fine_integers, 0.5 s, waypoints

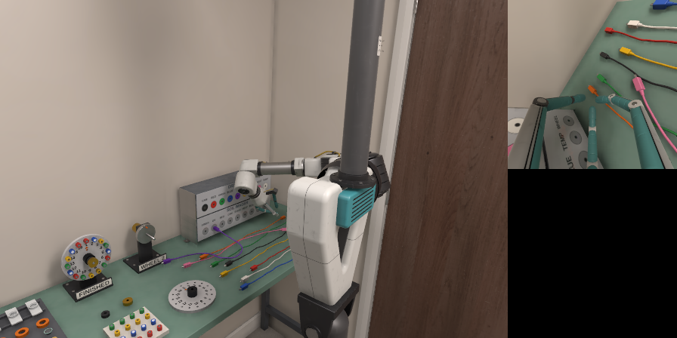R 568 -569 65, 1 -74 -67, -3 67 -74, 20, tips 0 -22 200, 11 7 200, -12 7 200. Base. Camera -272 614 716, 61 -74 -29, -77 -64 2
56830,-56946,6511,447,-28629,12779,1990,0,-2248,19965,1121,698,19957,-1151,679,19998,0,0,0

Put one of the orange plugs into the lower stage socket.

56567,-62192,1241,-626,-28535,12655,1966,0,-2297,19975,1116,708,19925,-1134,737,19936,6,-4,0
